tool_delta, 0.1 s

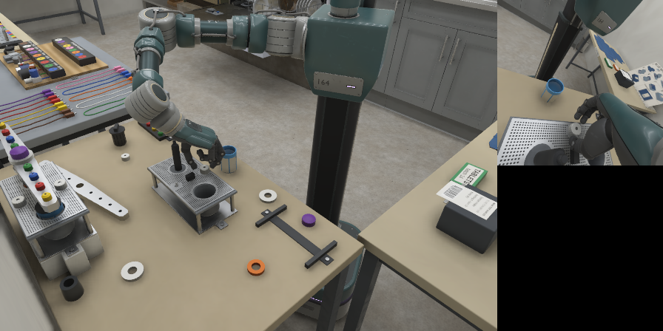R -120 557 747, 1 100 0, 97 -1 26, 30, tips 15 24 124, 24 69 125, 7 69 125, -10 41 66, -21 39 60. Base. Camera 1458, -1 60 80, 100 1 0

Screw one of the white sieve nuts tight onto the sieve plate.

R499500500500500441501t500501500i500500500m500500500r500500500l500500500 B500500500
